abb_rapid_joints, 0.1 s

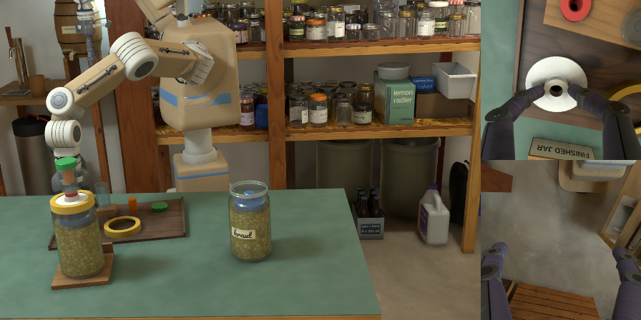R joints 154 23 -123 105 -74 53 73, 341 -226 298, 0 0 -100, 0 100 0, 126, tips 0 -74 146, 0 74 147. L joints -55 128 17 73 -50 31 121, 385 573 33, 0 0 -100, -98 -19 0, 27, tips 0 16 147, 0 -28 147. Torso joints 474. Base. Camera 224 1935 668, -18 -92 -35, -98 20 -5
T_ROB_R: MoveAbsJ [154.4,23.1,-122.9,104.8,-73.6,53.3,72.5], vmax, fine, tool0;
T_ROB_R: g_MoveTo 126.1;
T_ROB_R: Set_thumb [0.0,-74.4,146.1];
T_ROB_R: Set_index [0.0,73.6,146.7];
T_ROB_L: MoveAbsJ [-55.5,128.0,17.0,73.3,-49.7,30.9,121.0], vmax, fine, tool0;
T_ROB_L: g_MoveTo 27.5;
T_ROB_L: Set_thumb [0.0,16.5,146.6];
T_ROB_L: Set_index [0.0,-27.6,146.8];
Set_torso [474.1];
Set_base [0.0,0.0,0.0];

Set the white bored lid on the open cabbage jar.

T_ROB_L: MoveAbsJ [-55.5,127.9,17.1,73.4,-49.6,30.7,121.1], vmax, fine, tool0;
T_ROB_L: g_MoveTo 11.1;
T_ROB_L: Set_thumb [0.0,9.8,143.0];
T_ROB_L: Set_index [0.0,-12.5,142.7];
